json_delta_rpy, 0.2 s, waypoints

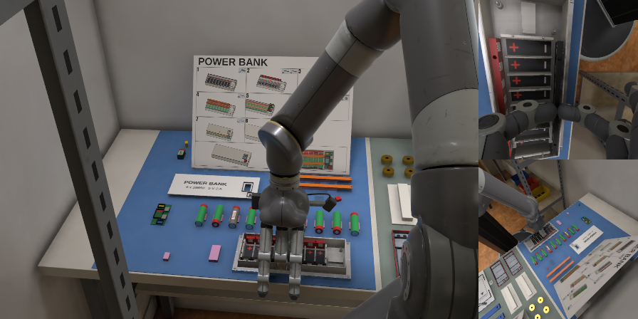R 472 -86 30, -14 15 -98, -68 70 20, 0, tips 0 -14 158, 30 100 174, 0 9 160, -30 101 173. Base. Camera -150 449 860, 67 -47 -57, -60 -79 -5

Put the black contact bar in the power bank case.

{"arm": {"position": {"x": -0.1, "y": -0.2, "z": 4.6}, "rotation": {"roll": -0.3, "pitch": 0.1, "yaw": 0.0}, "grip": 0.04, "thumb": {"thumb_x": 0.0, "thumb_y": -2.5, "thumb_z": 0.0}, "index": {"index_x": 0.0, "index_y": -0.1, "index_z": 0.1}, "middle": {"middle_x": 0.0, "middle_y": 2.5, "middle_z": 0.0}, "ring": {"ring_x": 0.0, "ring_y": -0.4, "ring_z": 0.2}}, "base": {"forward": -0.6, "left": 0.0, "turn_left": 0.0}}
